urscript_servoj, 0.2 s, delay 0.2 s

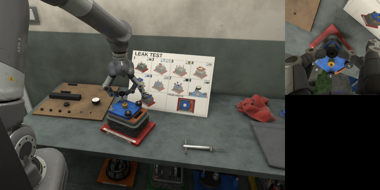R joints 18 21 -23 107 -7 63 21, 468 -306 146, 0 0 -100, 11 -99 0, 24, tips 0 -26 158, 30 102 174, 0 21 160, -30 95 176. Torso joints 709. Base. Camera -328 -270 622, 85 -14 -52, -16 -99 0
servoj([0.3140, 0.3722, -0.3963, 1.8596, -0.1223, 1.1029, 0.3710])
rq_move(214)
set_thumb([0.000, -0.026, 0.158])
set_index([0.030, 0.102, 0.174])
set_middle([0.000, 0.021, 0.160])
set_ring([-0.030, 0.095, 0.176])
set_torso([0.709])
set_base([0.000, 0.000, 0.0000])

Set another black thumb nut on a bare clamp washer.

servoj([0.3193, 0.3931, -0.3905, 1.8740, -0.0965, 1.0602, 0.3748])
rq_move(239)
set_thumb([0.000, -0.022, 0.156])
set_index([0.030, 0.108, 0.170])
set_middle([0.000, 0.014, 0.157])
set_ring([-0.030, 0.094, 0.176])
set_base([0.000, 0.000, -0.0001])
